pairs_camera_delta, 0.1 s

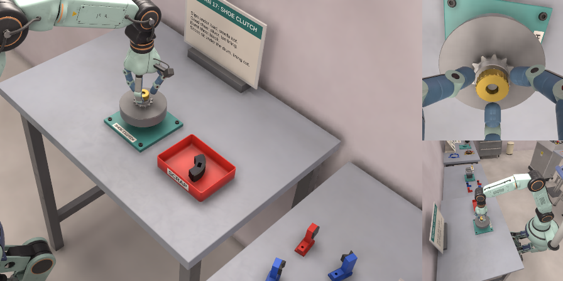R -184 -131 1566, -7 70 71, -92 23 -31, 41, tips 0 -28 146, 24 14 147, -25 14 146. Base. Camera 1155, 6 -70 -71

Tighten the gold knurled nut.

position x=+0 y=+0 z=+0 rotation rx=+0.1 ry=-0.4 rz=-0.4 grip=+1 thumb thumb_x=+0 thumb_y=+0 thumb_z=+0 index index_x=+0 index_y=+0 index_z=+0 middle middle_x=+0 middle_y=+0 middle_z=+0 | base forward=+0 left=+0 turn_left=+0.0
